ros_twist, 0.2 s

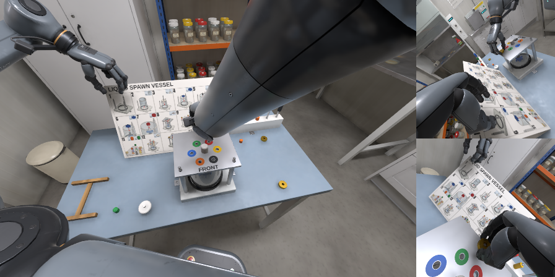R 467 102 197, 3 4 -100, 80 60 5, 19, tips 17 28 123, 25 65 124, 6 64 124, -14 43 56. L 524 420 281, 0 0 -100, -34 94 0, 40, tips 16 -18 123, 26 -75 125, 6 -75 125, -13 -40 67. Base. Head 10 48. Camera 130 13 541, 66 12 -74, 18 -98 0

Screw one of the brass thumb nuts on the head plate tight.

right_twist: {linear: {x: 0.002, y: 0.000, z: 0.000}, angular: {x: 0.00, y: 0.02, z: 0.08}}
right_gripper: {position: 0.007}
right_thumb: {thumb_x: -0.030, thumb_y: -0.116, thumb_z: 0.041}
right_index: {index_x: 0.005, index_y: 0.062, index_z: 0.020}
right_middle: {middle_x: 0.000, middle_y: 0.064, middle_z: 0.023}
right_ring: {ring_x: 0.000, ring_y: 0.000, ring_z: 0.000}
left_twist: {linear: {x: 0.000, y: 0.000, z: 0.000}, angular: {x: 0.00, y: 0.00, z: 0.00}}
left_gripper: {position: 0.040}
left_thumb: {thumb_x: 0.000, thumb_y: 0.000, thumb_z: 0.000}
left_index: {index_x: 0.000, index_y: 0.000, index_z: 0.000}
left_middle: {middle_x: 0.000, middle_y: 0.000, middle_z: 0.000}
left_ring: {ring_x: 0.000, ring_y: 0.000, ring_z: 0.000}
cmd_vel: {linear: {x: 0.000, y: 0.000}, angular: {z: 0.00}}
head: {pan: 0.00, tilt: 0.00}
